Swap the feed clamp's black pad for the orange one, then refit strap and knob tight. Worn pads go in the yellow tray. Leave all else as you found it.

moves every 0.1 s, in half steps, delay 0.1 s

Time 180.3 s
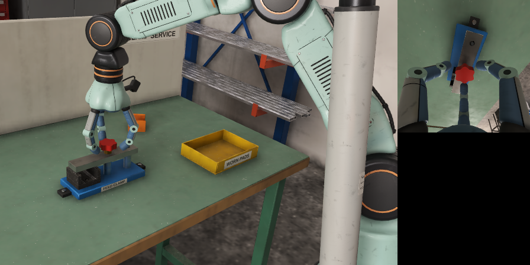C525 R460609467500600500529500404054t500465646i531517646m470518646e539518444

R500500500500610500500
R500500500500610500500
R500500500499608498500
R500500500499610498500
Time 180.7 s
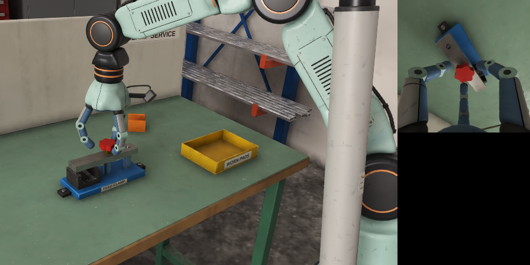C525 R460609467499600500458500409054t500465646i531517646m470518646e539517444

R500500500502608499500
R500500500502610499500
R500500500500608500500
R500500500500610500500
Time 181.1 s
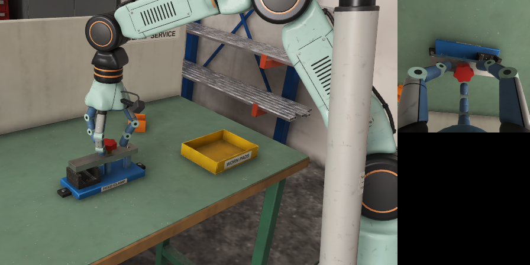C525 R460609467500600500405500470054t500465646i531517646m470518646e539518444

R500500500500610500500
R500500500500608500500
R500500500500610500500
R500500500500608500500
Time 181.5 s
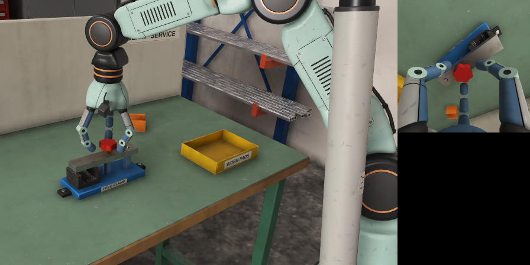C525 R460609467500600500414500551054t500465646i531517646m470518646e539518444

R500500500500608500500
R500500500500608500500
R500500500500610500500
R500500500500610500500
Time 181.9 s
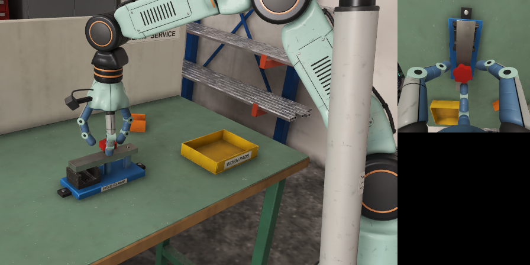C525 R460609467500600500479500598054t500465646i531517646m470518646e539518444

R500500500500608500500
R500500500502610499500t500505500i495498500m504497500
R500500500502604499500t500511500i490495500m510494500
R500500500500590500500t500511500i490495500m510494500
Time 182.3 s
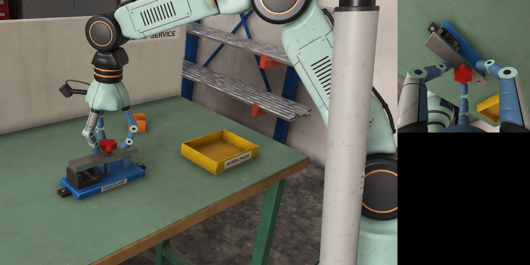C525 R460609467500600500559500581053t500465646i530517646m470518646e538518444

R500500500500556500500t500511500i490494500m510494500
R500500500500512500500t500502500i497498499m503498499
R500500500500462500500t500508496i488493494m513492493
R500500500500422500500t500516491i479488487m523486486
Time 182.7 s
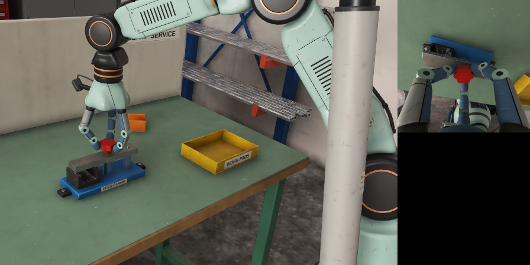C525 R460609467500600500587500550032t500477647i520512647m479513647e538518444

R500500500500402500500t500517491i479487487m524487486
R500498500498394501500t500518491i479487487m525487485
R500498500498392501500t500520490i476485485m528485483
R498498501500390500500t500522488i474484482m530484480
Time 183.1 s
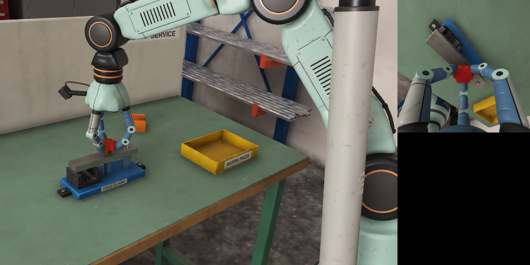C525 R460609467500600500535500594028t500478645i518511645m479511646e539518444

R498498501500392500500t500524487i472483481m531483479
R499498503498390501500
R499498503498390501500
R499498503501390502500
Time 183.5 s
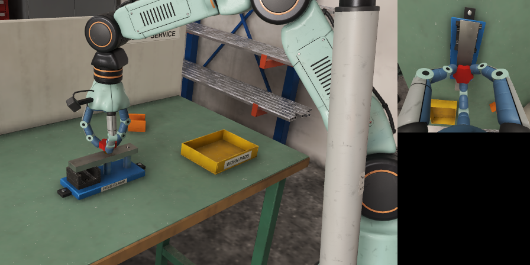C525 R460609467500600500454500589028t500478645i518510645m480511645e538518444

R499498503501392502500
R499498503500392500500
R499498503500390500500
R499498503500390500500
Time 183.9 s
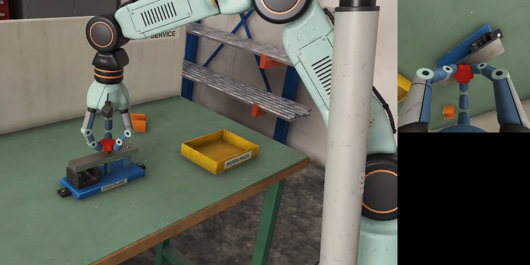C525 R460609467500600500401500515028t500478645i519510645m481511645e539518444

R497498502500392500500
R497498502498392501500
R498498504498392501500
R497498502501392502500
